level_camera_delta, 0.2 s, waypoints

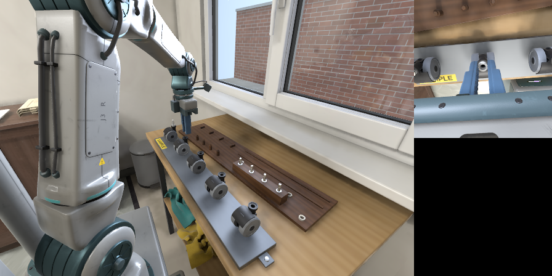R -82 297 627, 0 100 -1, 49 -1 -87, 13. Camera 407, -1 47 88, 100 3 0

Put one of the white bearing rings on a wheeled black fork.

R492510496500500500487
